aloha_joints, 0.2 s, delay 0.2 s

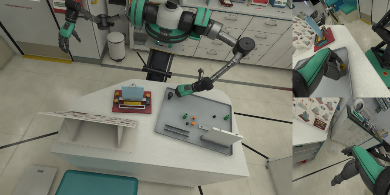R joints 4 59 41 110 60 -99 7, 399 -521 222, -1 0 -100, 98 -20 -1, 96, tips 15 -12 123, 21 106 124, 4 106 125, -13 107 122, -28 104 102. L joints 88 73 -103 109 122 -52 -54, 384 205 20, -19 -9 -98, -26 96 -4, 10, tips 15 -28 124, 15 -62 125, 6 -43 72, -10 -40 64, -21 -39 57. Torso joints 288. Base. Camera 1054 84 868, -55 -9 -83, -27 96 8
[1.534, 1.281, -1.804, 1.906, 2.132, -0.907, -0.937, 0.10, 0.015, -0.028, 0.124, 0.015, -0.062, 0.125, 0.006, -0.043, 0.072, -0.010, -0.040, 0.064, -0.021, -0.039, 0.057, 0.074, 1.032, 0.717, 1.927, 1.048, -1.721, 0.122, 1.00, 0.015, -0.012, 0.123, 0.021, 0.106, 0.124, 0.004, 0.106, 0.125, -0.013, 0.107, 0.122, -0.028, 0.104, 0.102, 0.288, 0.000, 0.000, 0.000]

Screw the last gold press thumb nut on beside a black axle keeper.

[1.604, 1.292, -1.788, 1.941, 2.132, -0.940, -0.846, 0.00, 0.017, -0.041, 0.121, 0.017, -0.052, 0.122, 0.006, -0.043, 0.067, -0.010, -0.040, 0.060, -0.021, -0.040, 0.054, 0.074, 1.032, 0.717, 1.926, 1.048, -1.721, 0.122, 1.00, 0.015, -0.012, 0.123, 0.021, 0.106, 0.124, 0.004, 0.106, 0.125, -0.013, 0.107, 0.122, -0.028, 0.104, 0.102, 0.288, 0.000, 0.000, 0.000]
